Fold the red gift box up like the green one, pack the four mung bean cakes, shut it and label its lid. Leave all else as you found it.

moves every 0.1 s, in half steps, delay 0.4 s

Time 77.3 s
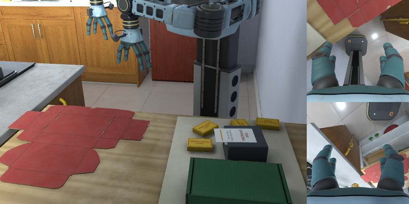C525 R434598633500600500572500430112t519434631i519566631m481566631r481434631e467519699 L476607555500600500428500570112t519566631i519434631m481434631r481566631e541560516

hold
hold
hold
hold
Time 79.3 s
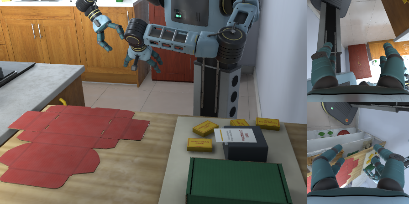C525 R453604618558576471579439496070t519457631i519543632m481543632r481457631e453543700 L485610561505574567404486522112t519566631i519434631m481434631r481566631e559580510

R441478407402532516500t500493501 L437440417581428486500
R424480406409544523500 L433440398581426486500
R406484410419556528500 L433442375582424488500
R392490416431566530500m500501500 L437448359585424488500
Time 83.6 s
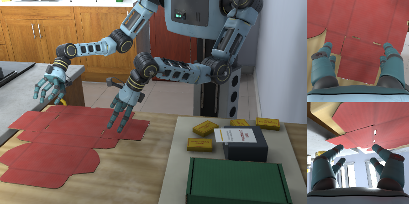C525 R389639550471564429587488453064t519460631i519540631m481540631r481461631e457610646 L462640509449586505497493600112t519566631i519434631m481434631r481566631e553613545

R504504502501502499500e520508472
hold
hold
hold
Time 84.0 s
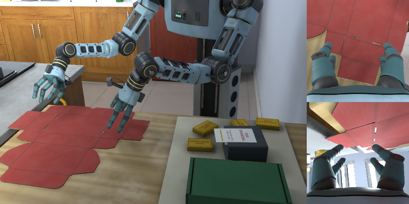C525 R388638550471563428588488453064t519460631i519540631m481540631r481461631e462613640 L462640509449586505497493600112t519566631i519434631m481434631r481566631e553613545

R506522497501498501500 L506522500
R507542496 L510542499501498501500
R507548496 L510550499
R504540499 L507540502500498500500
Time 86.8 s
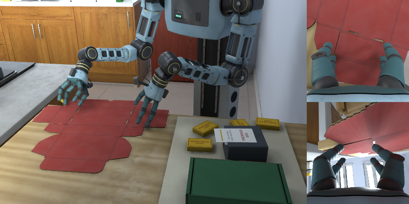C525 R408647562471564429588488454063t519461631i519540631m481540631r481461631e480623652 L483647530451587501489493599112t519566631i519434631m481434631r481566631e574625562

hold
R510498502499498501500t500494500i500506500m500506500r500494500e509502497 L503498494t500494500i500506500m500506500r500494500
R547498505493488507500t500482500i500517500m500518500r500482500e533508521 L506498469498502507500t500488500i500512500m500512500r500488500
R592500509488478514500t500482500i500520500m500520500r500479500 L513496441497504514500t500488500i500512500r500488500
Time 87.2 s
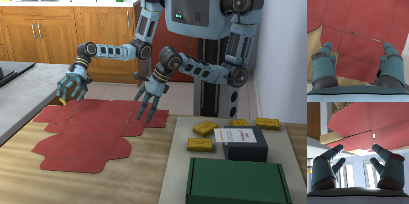C525 R408642562471564429588488454064t519460631i519540631m481540631r481461631e479623652 L484643529451587501489492599112t519566631i519434631m481434631r481566631e574624561

R623500510484470518500t500485500m500516500 L516494421495506518500t500489500i500511500m500510500r500489500
R634500513483466519500 L519494413494508520500t500489500i500511500m500510500r500489500
R634502513481464518500e566494578 L518494411494508520500t500489500i500511500m500510500r500489500
R624504511483466517500e556488571 L516494413494508520500t500489500i500511500m500510500r500489500
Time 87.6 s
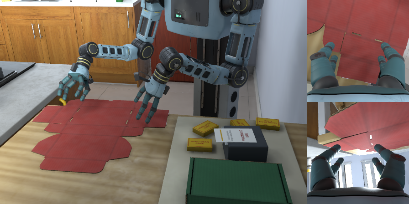C525 R412642563473562426590489458083t519449631i519549631m481549631r481451631e481623653 L484643526450586502490493599100t519558631i519441631m481441632r481559631e574624560

R588510508488476511500 L516494413494506520500t500489500i500511500m500510500r500489500
R547516505 L516494413494506520500t500489500i500511500m500510500r500489500
R517526503497494503500 L513494415494508520500t500489500i500511500m500510500r500489500
R504534502 L512496420494508522500t500488500i500512500m500511500r500488500
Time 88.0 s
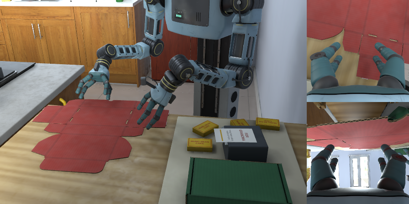C525 R435643565482551416597497477105t519439631i519560631m481561631r481439631e494624666 L487642511440580502496495600075t519544631i519454631m481452632r481546631e577624554

R501534501 L506498431492510527500t500488500i500512500m500511500r500488500
R501530504 L501500443491512531500t500487500i500513500m500512500r500487500
R501526504 L495502455489514535500t500489499i500513499m500513499r500487499
R503524503 L492504460491512537500t500494499i500506499m500514499r500492499
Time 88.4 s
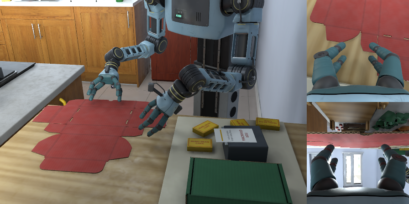C525 R443645565486547413599501485106t519439631i519561631m481561631r481439631e499622673 L489641497432573503501497600052t519533631i519464632m481462632r481536632e578622547

L477508470492510535500t500496500i500506500m500507500r500494500
R501508501 L459514481494508531500i500504500m500506500r500496500
Rt501501500 L438522496497504525500t500498500i500503499m500503499r500497499
L423528507500502520500t500494498i500510497m500510497r500490497
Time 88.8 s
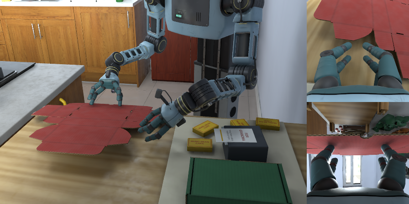C525 R444651566487547413599501486106t518439631i519561631m481561631r481439631e498622674 L488641485418558506510503599021t519517631i519480631m481477632r481520631e578620543

L416528514501500518500t500501500i500502500m500502500r500499500
L425526514501500518500i500500501
R501494501e504502493 L450518512t500503501
R501486501
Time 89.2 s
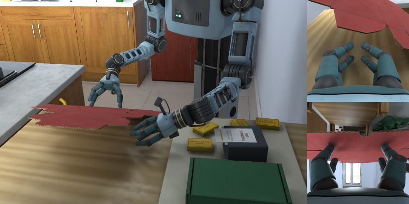C525 R444652566486547413599502486106t518438631i519561631m481561631r481439631e498622674 L480644481409541509513508599013t519514631i519484631m481484631r481515631e573619541

R503474500t501501500
R503466497499500499500t501501500
R506468486487500501500
R510478473474500502500
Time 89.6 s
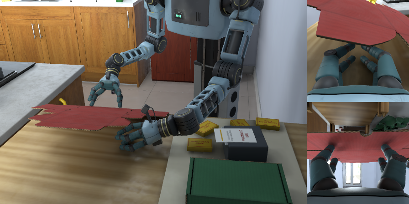C525 R443652566486547413599501485106t518439631i519561631m481561631r481439631e498622674 L468648483406532509513509599012t519515631i519486631m481486631r481514631e563616540

R514488462466500505500t500499500
R514498456465500503500t499499500e495504486 L501498501
R507504452473500504500
R500508450
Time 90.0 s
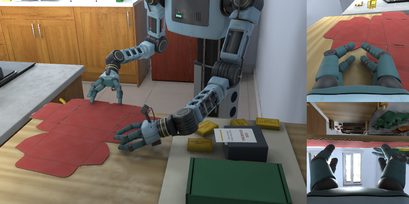C525 R444647565487545412599501485105t519440631i519561631m481561631r481439631e499622673 L468648483406533509513509599013t519515631i519486631m481486631r481514631e563615540

R498514458
R498518472
R500520486
R500516497
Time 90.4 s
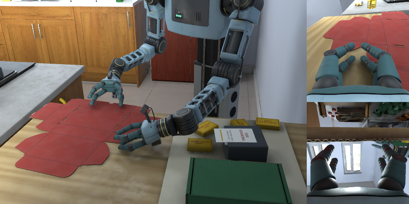C525 R446646556486526404599500486106t518439631i519561631m481561631r481439631e498623671 L468648483406533509513509599013t519515631i519486631m481486631r481514631e563615540

R501516501
Rt501500500
R501514501501500501500
Ri500500501
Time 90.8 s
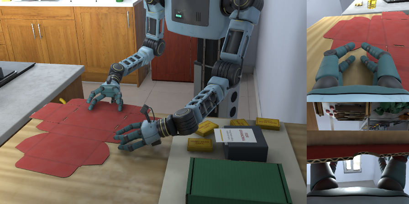C525 R445648551486524404599500486106t518439631i519561631m481561631r481439631e496624666 L468648483406533509513509599013t519515631i519486631m481486631r481514631e563615540

Rt502501500
hold
Rt503501500
hold
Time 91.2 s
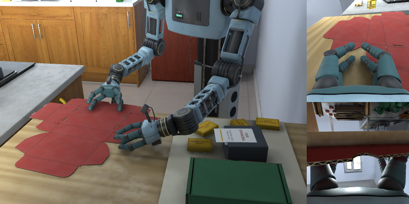C525 R445649551486523404599499485106t517439631i519561631m481561631r481439631e496624665 L468648484406533509513509599013t519515631i519486631m481486631r481514631e563615540

L499500499
Rt503500501 L499502499
hold
Rt504501501
L499500499
hold
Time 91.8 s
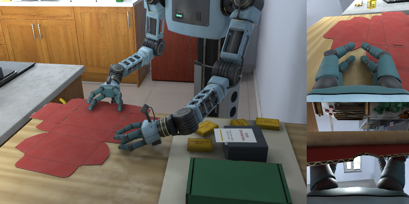C525 R445648551486523404599499486106t518439631i519561631m481561631r481439631e496624666 L468648484406533509513509599013t519515631i519486631m481486631r481514631e563615540

hold
R501510499t501511500i500489500m500488500r500512500 L506474500501500499500t500512500i500488500m500488500r500512500
R501502499 L513452505502500493500t500524500i500476500m500476500r500524500
R499484501503502500500t500511500i500488500m500489500r500512500 L516452529503498477500t500531501i500466500m500466500r500534500
R491464505504504499500t500512500i500487501m500489500r500512500 L514468558505498462500t500537500i500461500m500461500r500539500
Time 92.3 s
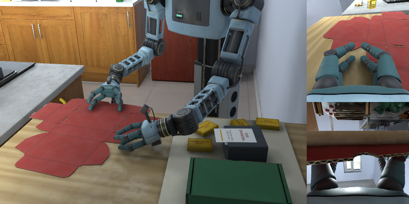C525 R445648551486523404599500486106t518439632i519561631m481561631r481439631e496624666 L468648483406533509513509599013t519515631i519486631m481486631r481514631e562615540

R463458516513508493500t500511500i500488500m500489500r500510500e503502492 L514482584505498451500t500531499i500471500m500471500r500529500
R431466530521516488500t500510500i500489500m500496500r500505500e495504477 L513488595506498442500i500478499m500478499r500522499
R407478539527522482500t500504500i500496500m500496500r500504500e484504466 L512492596506496439500
R397484540532526481500t500503500i500495500m500497500e470504463 L511496595507496438500i500494499m500494499r500506499
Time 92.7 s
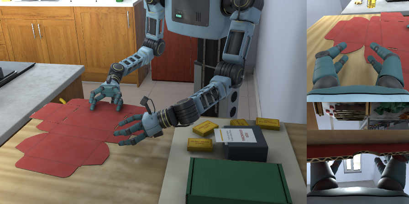C525 R445647550486524404599500485088t518449631i519553631m481550631r481451631e496624666 L470642486409541509513506599063t519540632i519461632m481461632r481539632e566617541

R394486540533526480500t500508499i500488499m500487499r500514499e456500459 L509496594507496441500
R394486540533526480500t500501500i500497500m500498500r500501500e443496458 L509496585507498444500
R394484540532526481500r500499500e432490457 L509498558504498460500
R400486537530524482500m500504500e429486460 L505498528
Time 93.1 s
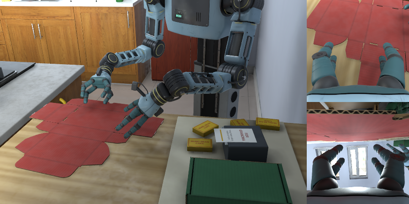C525 R435642555481535408597496478068t518459631i519543631m481543631r481458631e495625663 L472640500425565509512500599112t519566631i519436632m481436632r481564632e569620545

R433488525521516488500
R469492513
Ri500501500
hold
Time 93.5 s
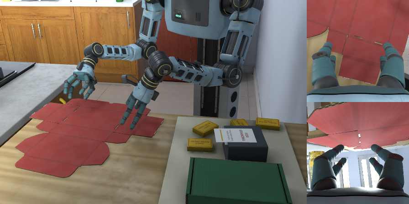C525 R413640563473557423591489460061t518461631i519538631m481538631r481462631e486624656 L474640515451587510508493599112t519566631i519434631m481434631r481566631e564618546

hold
hold
hold
R503500500
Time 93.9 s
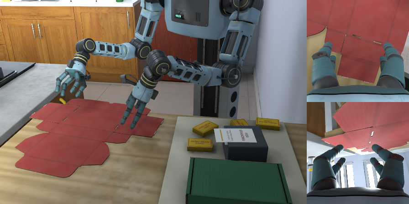C525 R406639565471564429588488454063t518460631i519539631m481540631r481460631e479622653 L474640516452587510508493599112t519566631i519434631m481434631r481566631e563618546

R503502500 L504498502
hold
R503500500
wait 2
R503522500 L501522501
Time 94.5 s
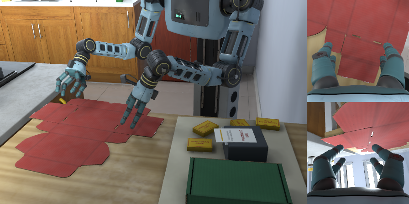C525 R407639565471564429588488454063t518460631i519540631m481540631r481460631e479623653 L474640516452587510508493599112t519566631i519434631m481434631r481566631e563618546

R503544500 L501544501
R503550500 L504550502
R501538501 L504540502
R503520500 L503522503
R504508496 L500510506
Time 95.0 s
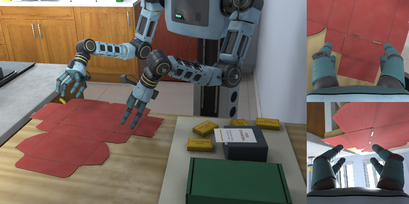C525 R407641565471564429588488454063t518460631i519540631m481540631r481460631e479623653 L474641516452587510508493599112t519566631i519434631m481434631r481566631e564618546

R506502492 L500502511
R507498490 L502500517500498500500
R506498492 L512498524500492500500
R504498493 L522498532500488500500
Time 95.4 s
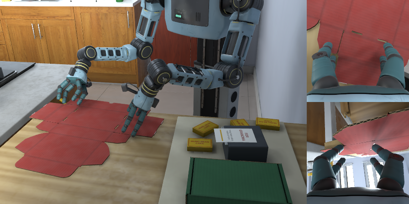C525 R407648565471564428588488454063t518460631i519540631m481540631r481460631e480623654 L475649516452587510508493599112t519566631i519434631m481434631r481566631e565619547

R504498493 L530498540500484500500m500501500
R506498492 L533500546500482500500
R506498492 L533500546503480500500m500502500
R506498492t500501500 L530500540503482500500
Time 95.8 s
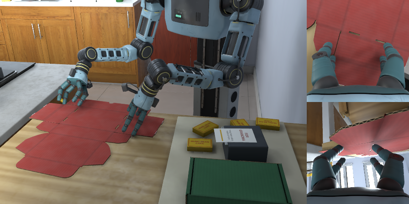C525 R407648564471564429588488454064t518459631i519540631m481540631r481460631e481623653 L474649518452587510507493599112t519566631i519434631m481433631r481566631e566620549

L522500532501488499500
R504498496 L515500522500492500500m500502501
L508498511m500502501
R501492501 L507492504
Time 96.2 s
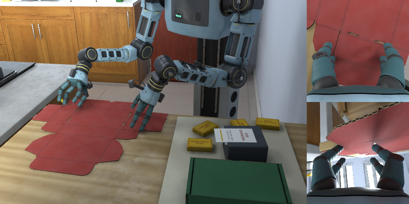C525 R408648562471564429588488454064t518459631i519540631m481540631r481460631e481623652 L479649525451587505497493600112t519566631i519434631m481433630r481566631e572623557

R498476504t501502499e497500494 L506476497
R496460507 L507462493
R497464506t500500499 L506466494m500499500
Rt500499501 Lm500499500
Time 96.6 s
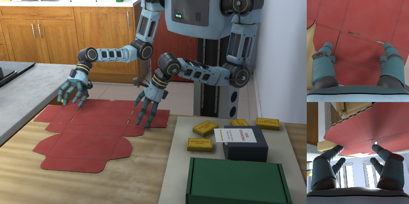C525 R408648561471564429588488454064t518459631i519540631m481540631r481460631e481623651 L483649530451587501489493599112t519566631i519434631m481433630r481566631e576625561

L503494500
hold
hold
hold
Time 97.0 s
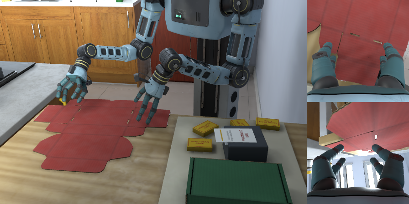C525 R408644562471564429588488454062t519461630i519540631m481540631r481460631e480623651 L484645529451587501489492599112t519566631i519434631m481435631r481566631e575624560

hold
R501498501
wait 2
R545498507494490506500t500488500i500513500m500512500r500488500 L506496472498502507500t500488500i500512500m500512500r500488500
R589500512488480511500t500480500i500521500m500521500r500479500 L513496444497504511500
R620500515485472517500t500481500e573510568 L517494423495506515500t500488500m500511500r500489500
R627500514484468518500t500489499e573504571 L520494417495508518500t500489499i500510499m500510499r500490499
R627500514484468518500e568496571 L517494417494508520500t500488500i500510500m500511500r500489500
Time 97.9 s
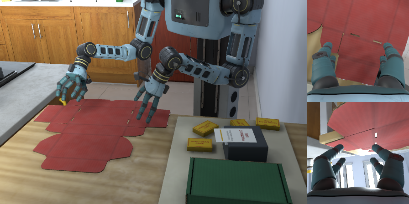C525 R407643562471564429588488454063t519460632i519540631m481540631r481460631e480623651 L484643529451587501489492599112t519566631i519434631m481434631r481566631e574624560

R621502511484470515500e558490572 L517494417494508520500t500488500i500511500m500511500r500489500
R596506511487476512500e541486557 L516494418494506520500t500487500i500511500m500512500r500488500
R568510507491482508500e525488540 L517494420495506518500t500488500i500511500m500511500r500489500
R535522505e512492521 L517494420495506518500t500488500i500511500m500511500r500489500
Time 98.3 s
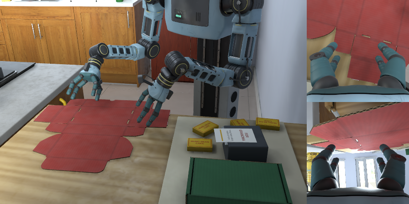C525 R425643564477556421595494468102t519440632i519559632m481559632r481441631e491624662 L486643518444583502493493600089t519552631i519446632m481447631r481553631e577624555

R516530502496494501500e504498510 L516494421494508520500t500488500i500511500m500512500r500488500
R506534503 L510498429492508521500t500488500i500512500m500512500r500488500
R501532504 L506498439492510527500t500488500i500512500m500512500r500488500
R501528504500500500500 L500500450491512531500t500489500i500513500m500513500r500487500
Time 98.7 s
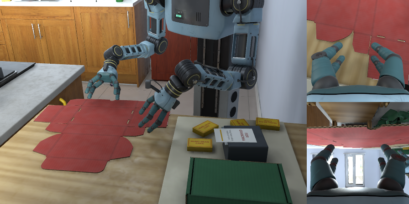C525 R442643566484549414598500482105t519439631i519560631m481560631r481440631e499623672 L488642505436577502498496600065t519538631i519457631m481458631r481542631e580623549

R501526504i500501500 L495502457491514534500t500495500i500513500m500513500r500487500
R501520501 L491504462489514535500t500498499i500505499m500504499r500496499
R500514500 L491504467491512534500t500490497i500515495m500514495r500486495
L495502477492508524500t500497499i500505498m500505498r500495498
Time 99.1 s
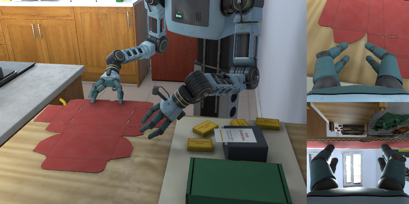C525 R445649566487546412599500485105t519439631i519560631m481560631r481440631e500622674 L490641490426567504505499600034t519522631i519472632m481473631r481527631e580621544

Lt500493498i500513496m500513496r500487496
Lt500504502i500498502m500498502r500503502
hold
Rt501500500 Lm500494503r500506503
